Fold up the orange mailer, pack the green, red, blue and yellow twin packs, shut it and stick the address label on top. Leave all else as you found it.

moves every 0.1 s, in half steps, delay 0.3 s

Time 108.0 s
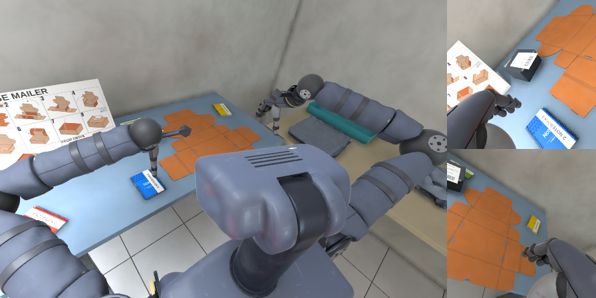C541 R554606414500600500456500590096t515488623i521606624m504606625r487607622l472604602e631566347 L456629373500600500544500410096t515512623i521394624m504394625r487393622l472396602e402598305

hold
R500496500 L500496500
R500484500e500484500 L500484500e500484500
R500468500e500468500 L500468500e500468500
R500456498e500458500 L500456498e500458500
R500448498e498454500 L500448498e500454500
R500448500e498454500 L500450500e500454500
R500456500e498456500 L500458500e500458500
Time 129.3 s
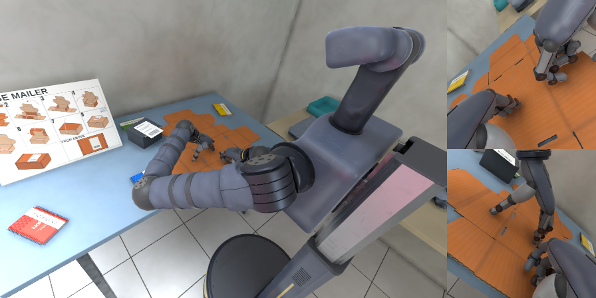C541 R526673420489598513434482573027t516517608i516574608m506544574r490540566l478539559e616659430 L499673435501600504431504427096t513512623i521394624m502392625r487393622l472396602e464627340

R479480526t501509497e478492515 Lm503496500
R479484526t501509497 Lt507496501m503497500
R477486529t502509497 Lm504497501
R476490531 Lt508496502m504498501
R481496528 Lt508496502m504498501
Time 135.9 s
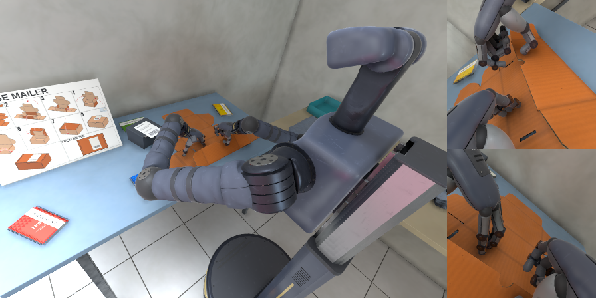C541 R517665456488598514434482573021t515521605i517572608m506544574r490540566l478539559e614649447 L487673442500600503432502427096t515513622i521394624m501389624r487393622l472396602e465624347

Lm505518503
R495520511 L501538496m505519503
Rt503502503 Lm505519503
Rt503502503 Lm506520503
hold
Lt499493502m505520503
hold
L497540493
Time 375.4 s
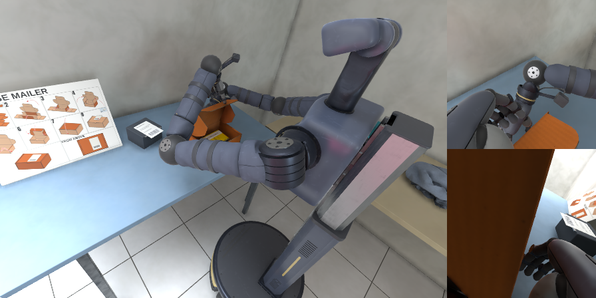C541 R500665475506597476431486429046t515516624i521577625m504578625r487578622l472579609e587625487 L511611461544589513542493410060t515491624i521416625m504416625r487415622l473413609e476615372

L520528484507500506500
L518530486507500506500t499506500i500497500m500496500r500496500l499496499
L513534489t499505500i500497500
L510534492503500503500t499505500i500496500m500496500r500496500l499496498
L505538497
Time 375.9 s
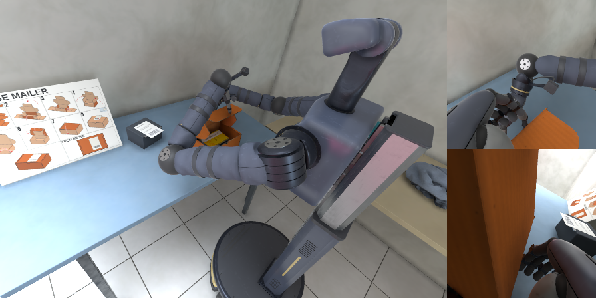C541 R500665475506597476431486429046t515516624i521577625m504578625r487578622l472579609e587625487 L517617456537591519542501409071t515497624i521412625m504412625r487411622l473410609e476621367

L502538500t498501500m500499500r500499500
L500538502t498498500l500499500
L498538501t498494501i500503500m500503500r500503500l500502501
L496534501501502502500t499492501
L496530499503500505500t499494501m500501500r500505500l500505502
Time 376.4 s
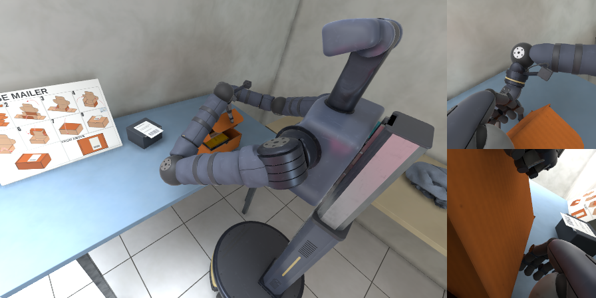C541 R500665475506597476431486429046t515516624i521577625m504578625r487578622l472579609e587625487 L519627455535591521542505410082t516505624i521407625m504407625r487406622l472406607e478627362

L496524499505500505500t499490501i500503500m500501500r500505500l500505501
L498520500507500506500
L500516498508500508500t498491500i500503500m500502500r500503500l500503500
L501514496510500511500t498492500i500503500m500502500r500503500
L501512494512500511500t499492500i500503500m500503500r500503500l500502500
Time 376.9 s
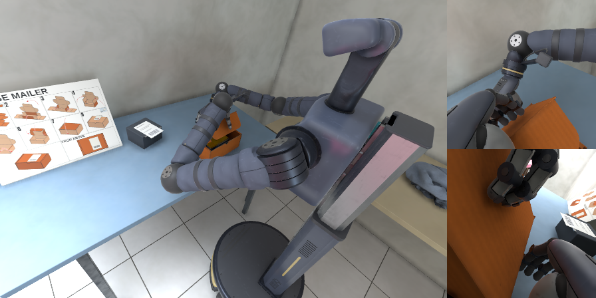C541 R500665475506597476431486429046t515516624i521577625m504578625r487578622l472579609e587625487 L518635455533592522542507409076t517501624i521411625m504410625r487412622l472410609e480631358

L504512493513500513500t499493500i500504500m500504500r500504500l500503500
L507512489513500515500t498493500i500505500l500503500
L509512488517500516500i499506500m500503500r500503500l500503500
L513518487520500519500t498494500m500503500r500503500e513520464
L516524483522500522500t498494500i500506500m500503500l500502500
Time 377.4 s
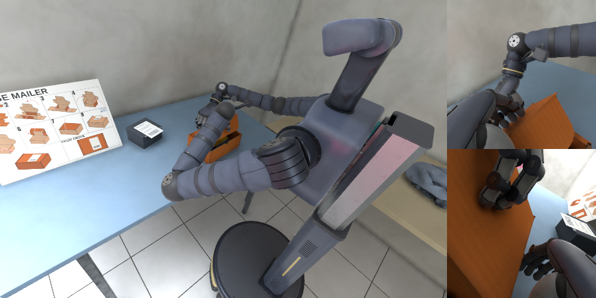C541 R500665475506597476431486429046t515516624i521577625m504578625r487578622l472579609e587625487 L519639453525592531540519410065t517494625i521414625m504413625r487417622l472415609e481634353

L517530481520500521500t498494500i500506500m500503500
L516530483515500516500t498494500i500507500l500502500
L502518490496498501500
L489504493475496486500
L486502497464496477500
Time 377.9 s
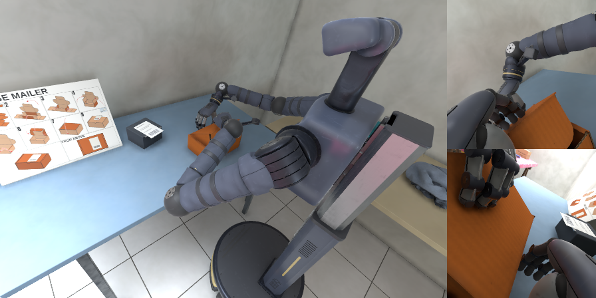C541 R500665475506597476431486429046t515516624i521577625m504578625r487578622l472579609e587624487 L522644450508588546535541416061t516491625i521415625m504415625r487419622l473419609e486641343

L494506499460498476500t499493500i500503500m500504500
L500514498464498485500i500502500l500501500
L503522497469498493500t500493499i500503500m500505500r500501499l500503500
L505524497478498499500t500492499m500506499
L504522499485498505500t500490499i500504500m500507500l500503500
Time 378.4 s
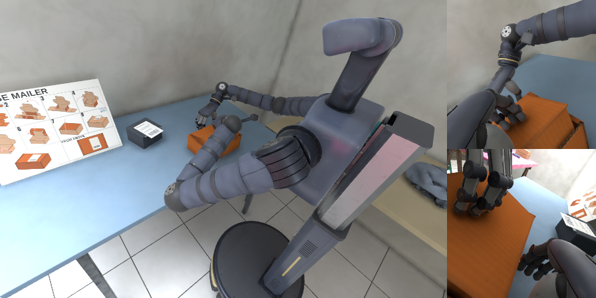C541 R500665475506597476431486429046t515516624i521577625m504578625r487578622l472579609e587624487 L522647448517594528540520411055t516489625i521421625m504416625r488419622l473420609e484638349

L502516500492498506500t500492499r500501500l500495500
L502510500497500505500t499505500i500496500m499499500r500500501l500495500
Lt499506500
Lt499507501
Lt499505500m499498501
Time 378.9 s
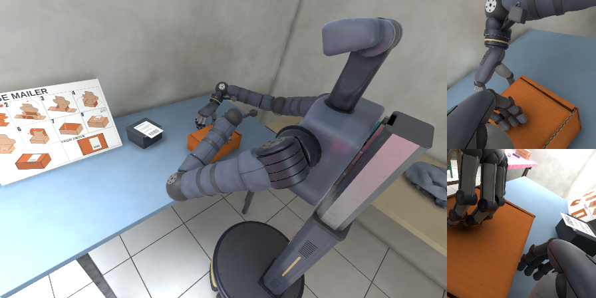C541 R500665475506597476431486429046t515516624i521577625m504578625r487578622l472579609e587624487 L522652447517598512542504409042t516481624i521426625m505422625r488420621l473422609e484637356

L500500500500500500500t500501500r500499500
hold
Lt500499500
Lm500498501
hold
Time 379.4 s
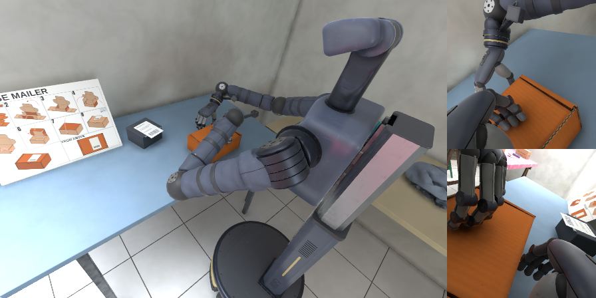C541 R500665475506597476431486429046t515516624i521577625m504578625r487578622l472579609e587624487 L523652447515598511542504409052t515488624i521421625m504421625r488420622l473418609e484637356

hold
L498506501
R498498501 L498510501499500498500
L500512502m500497501
hold
Lm500496502
L500510500497500497500t500499500
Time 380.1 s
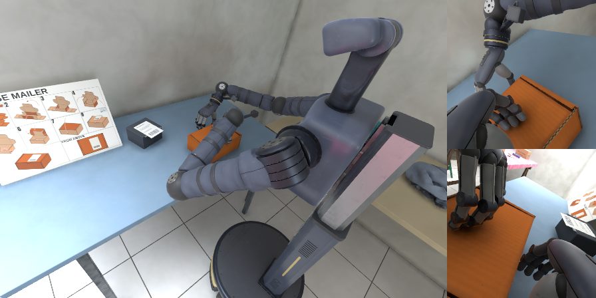C541 R500665475506597476431486429046t515516624i521577625m504578625r487578622l472579609e587624487 L522652447515598512542504409051t515487624i521421625m504421625r488419621l473418609e484637356

hold
Lm500495502
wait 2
R500502502
Lm500494503
Lr500501501
hold
Lm500493502
R499494504 L498504500m500493502
R502472509 L495482495
R511446515502500500500 L488458489502498500500t500494500i500506500m500504501r500506499l500507500
R529422515506502499500 L473446483512490511500t500488500i500512500m500514499r500512499l500512500
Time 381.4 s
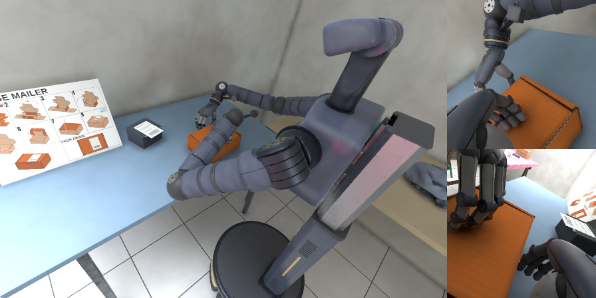C541 R500664475506597476431486429046t515516624i521577625m504578625r487578622l472579609e587624487 L522652447515598512542504409050t515486624i521421625m504421625r488420622l473418609e484637356

R553414511513506497500t500494500i500506500m500506500r500506500l500506500 L452454478520480519500t500489500m500515498r500507500l500506500
R578426502520510494500 L425478478522472522500t500496500i500502500m500502499r500505500l500504500
R592444493526512494500 L404502481519468523500t500501500i500501500m500502499r500501500l500501500
R601460489528512494500 L395512483519468523500t500499500i500502500m500502500r500503500l500503500e489496434
R600468487528512494500e593468524 L395512483517470523500t501489498i500507499m500506499r500502500e492494438
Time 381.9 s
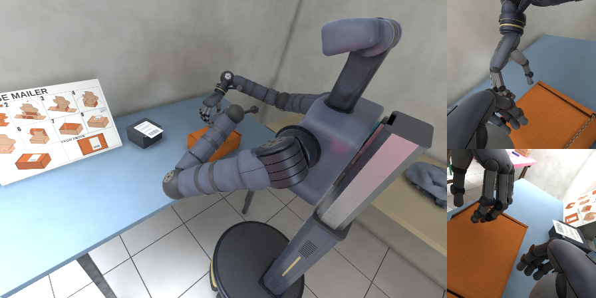C541 R506649478506598481429490430049t515515624i521578625m504579625r487580622l472581609e594619493 L516642444507598519548514414032t515477624i521431625m504429626r488429622l473428609e481634354

R588474486526510494500 L395510483515468524500t500499500i500501500m499500500e498498448
R571480488520508494500 L395510481514468526500t500501500m500501500e502500457
R549486493514506495500 L395508481514468528500t500503501e503502464
R532492497509504496500 L399506482512470528500m500501500e504502474
R515496497 L413506485511474523500e504502482
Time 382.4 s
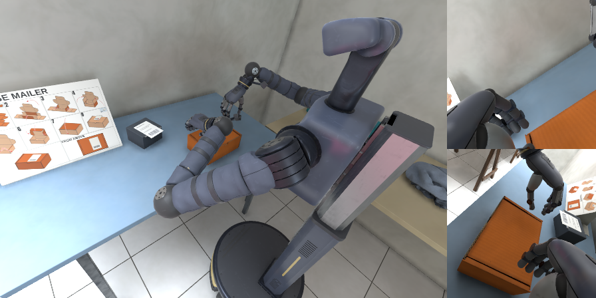C541 R532638477509599506422511439058t515510624i521583625m504584625r487584622l472585609e618612501 L487644440478592533565539435022t515470624i521435625m504433625r488432622l473430609e479633337

L433504488508480520500e503502488
R500500500500500500500 L453502491505486515500e501502494
L468502495504490509500
L484502496
hold
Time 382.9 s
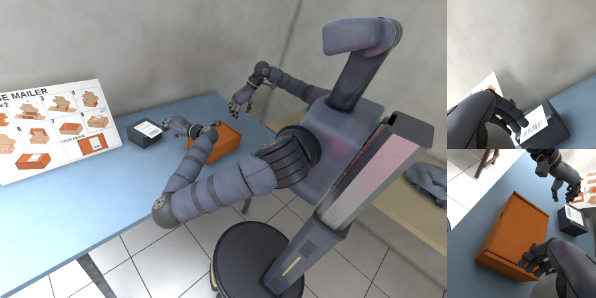C541 R540636476512598513420517442058t515510624i521583625m504584625r487584622l472585609e624609501 L461645435450580533567560457026t515474625i521433625m504433625r488432622l473430609e480633331

hold
hold
hold
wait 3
L498504501505506503500
L496508501513510505500
